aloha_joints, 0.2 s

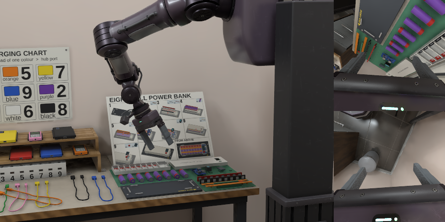R joints 29 5 13 87 -4 -116 54, 560 -331 306, 0 0 -100, 90 43 0, 110. L joints 57 50 -85 73 -64 15 45, 453 245 132, -15 -45 -88, 87 36 -34, 110. Torso joints 931. Base. Camera -1245 680 576, 95 -26 -18, -26 -96 -1
[1.000, 0.877, -1.486, 1.266, -1.113, 0.263, 0.779, 1.00, 0.502, 0.084, 0.226, 1.518, -0.071, -2.021, 0.947, 1.00, 0.931, 0.000, 0.000, 0.000]

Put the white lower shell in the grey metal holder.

[1.138, 0.798, -1.632, 1.212, -1.110, 0.213, 0.698, 1.00, 0.502, 0.084, 0.226, 1.519, -0.071, -2.022, 0.946, 1.00, 0.931, 0.000, 0.000, 0.000]
